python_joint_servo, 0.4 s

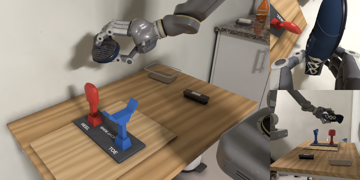R joints -5 2 1 135 -52 -44 43, 596 209 305, 68 62 -39, 18 38 91, 55, tips 0 -40 175, 30 39 177, 0 39 178, -30 39 177. Torso joints 682. Base. Camera -94 613 588, 70 -52 -49, -60 -80 -1
arm.servo_j([-0.088, 0.031, 0.020, 2.358, -0.902, -0.759, 0.758])
arm.gripper.move(0.055)
arm.move_thumb(0.000, -0.040, 0.175)
arm.move_index(0.030, 0.039, 0.177)
arm.move_middle(0.000, 0.039, 0.178)
arm.move_ring(-0.030, 0.039, 0.177)
torso.move(0.682)
base.move(0.000, 0.000, 0.000)

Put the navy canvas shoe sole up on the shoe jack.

arm.servo_j([-0.124, 0.197, -0.106, 2.366, -0.792, -1.295, 0.854])
arm.gripper.move(0.041)
arm.move_thumb(0.000, -0.017, 0.168)
arm.move_index(0.030, 0.029, 0.176)
arm.move_middle(0.000, 0.027, 0.176)
arm.move_ring(-0.030, 0.026, 0.175)
